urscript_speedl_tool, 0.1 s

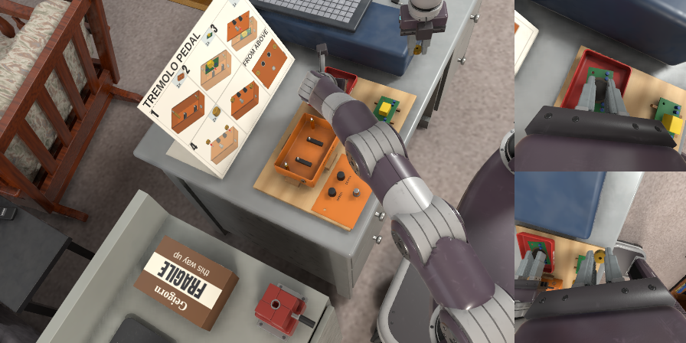R 209 923 749, 0 100 0, 100 0 -5, 20. L 4 1028 740, 18 80 57, 96 -1 -29, 21. Base. Camera 1827, -18 88 44, 98 19 0

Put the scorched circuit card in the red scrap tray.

speedl(in_tool([0.000, 0.000, 0.000, 0.00, 0.00, 0.00]), a=5) # right
rq_move(255) # right
speedl(in_tool([0.000, 0.000, 0.000, 0.00, 0.00, 0.00]), a=5) # left
rq_move(152) # left
set_base([0.000, 0.000, 0.00])
